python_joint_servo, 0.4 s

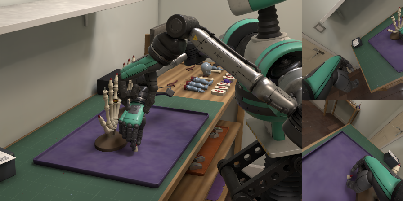R joints 74 60 -82 116 81 -47 -15, 448 -104 31, -1 0 -100, 39 92 0, 16, tips 15 25 125, 15 69 126, 6 44 74, -10 40 66, -21 39 60. L joints 69 82 -29 120 91 -82 17, 459 300 304, 0 -1 -100, -94 34 0, 16, tips 15 -25 125, 15 -68 125, 7 -44 74, -10 -41 66, -22 -39 60. Torso joints 195. Base. Camera 489 1299 644, -6 -95 -31, -100 5 3
right.servo_j([1.300, 1.049, -1.425, 2.029, 1.413, -0.818, -0.255])
right.gripper.move(0.016)
right.move_thumb(0.015, 0.025, 0.125)
right.move_index(0.015, 0.069, 0.126)
right.move_middle(0.006, 0.044, 0.074)
right.move_ring(-0.010, 0.040, 0.066)
right.move_little(-0.021, 0.039, 0.060)
left.servo_j([1.202, 1.430, -0.502, 2.093, 1.588, -1.436, 0.291])
left.gripper.move(0.016)
left.move_thumb(0.015, -0.025, 0.125)
left.move_index(0.015, -0.068, 0.125)
left.move_middle(0.007, -0.044, 0.074)
left.move_ring(-0.010, -0.041, 0.066)
left.move_little(-0.022, -0.039, 0.060)
torso.move(0.195)
base.move(0.000, 0.000, 0.000)

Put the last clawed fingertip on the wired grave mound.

right.servo_j([1.293, 1.047, -1.429, 2.023, 1.407, -0.809, -0.257])
right.gripper.move(0.014)
right.move_thumb(0.015, 0.028, 0.125)
right.move_index(0.015, 0.065, 0.126)
right.move_ring(-0.010, 0.040, 0.065)
right.move_little(-0.021, 0.039, 0.059)
left.move_index(0.015, -0.067, 0.125)
left.move_middle(0.007, -0.043, 0.074)
left.move_little(-0.021, -0.039, 0.059)
